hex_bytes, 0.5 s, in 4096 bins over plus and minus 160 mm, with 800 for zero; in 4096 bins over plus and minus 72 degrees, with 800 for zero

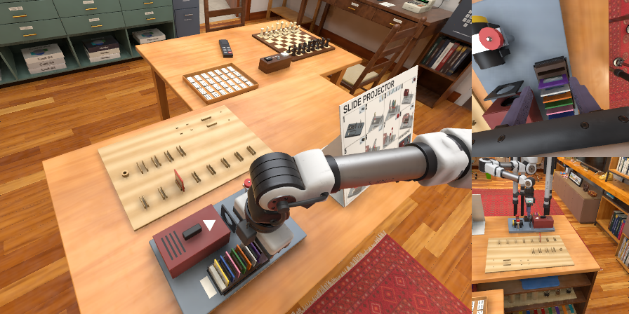R 81 484 193, 1 100 1, 57 0 -82, 60. Base. Camera 578, 7 75 66, 100 -9 0

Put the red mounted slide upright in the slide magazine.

8523497188027FD7F2662800800800
